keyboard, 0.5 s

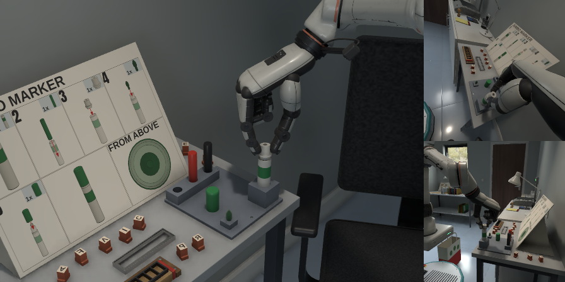R 97 677 1063, -3 98 -18, -99 -5 -13, 4, tips 22 48 176, 23 83 178, 9 64 89, -14 61 79, -31 59 72. Camera 812, 0 53 85, 100 1 0

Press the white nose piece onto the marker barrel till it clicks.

> d1 f3 s3 i7 j1 x4
